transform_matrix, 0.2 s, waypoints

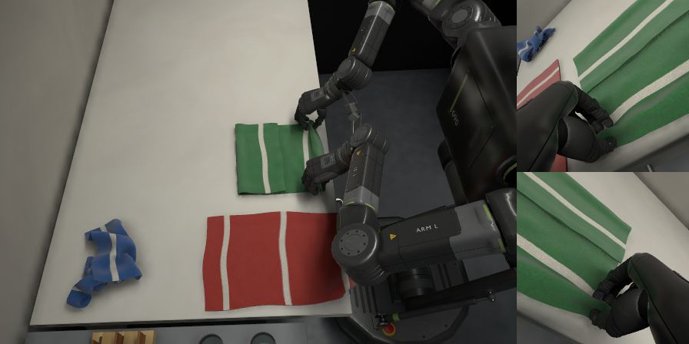R 342 -288 817, 3 0 -100, 100 -1 3, 11, tips 14 30 125, 21 56 126, 4 57 125, -12 52 122, -28 57 109. L 340 -86 818, 2 0 -100, -100 1 -2, 12, tips 15 -31 125, 21 -57 127, 4 -58 126, -13 -56 122, -28 -57 109. Base. Camera 483 540 1833, 2 -55 -84, -100 3 -4
right matrix: 0.011 1.000 0.025 0.342 1.000 -0.011 -0.003 -0.288 -0.003 0.025 -1.000 0.817; gripper: 0.011; thumb: 0.014 0.030 0.125; index: 0.021 0.056 0.126; middle: 0.004 0.057 0.125; ring: -0.012 0.052 0.122; little: -0.028 0.057 0.109
left matrix: -0.009 -1.000 0.021 0.340 -1.000 0.009 -0.001 -0.086 0.001 -0.021 -1.000 0.818; gripper: 0.012; thumb: 0.015 -0.031 0.125; index: 0.021 -0.057 0.127; middle: 0.004 -0.058 0.126; ring: -0.013 -0.056 0.122; little: -0.028 -0.057 0.109
base: 0.000 0.000 0.000

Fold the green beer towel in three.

right matrix: 0.012 1.000 0.022 0.342 1.000 -0.012 -0.004 -0.289 -0.003 0.022 -1.000 0.814; gripper: 0.000; thumb: 0.015 0.037 0.124; index: 0.021 0.049 0.125; middle: 0.004 0.052 0.125; ring: -0.012 0.048 0.122; little: -0.028 0.052 0.109
left matrix: -0.010 -1.000 0.017 0.339 -1.000 0.010 0.001 -0.085 -0.001 -0.017 -1.000 0.814; gripper: 0.000; thumb: 0.015 -0.033 0.124; index: 0.021 -0.054 0.126; middle: 0.004 -0.052 0.125; ring: -0.013 -0.051 0.122; little: -0.028 -0.052 0.109
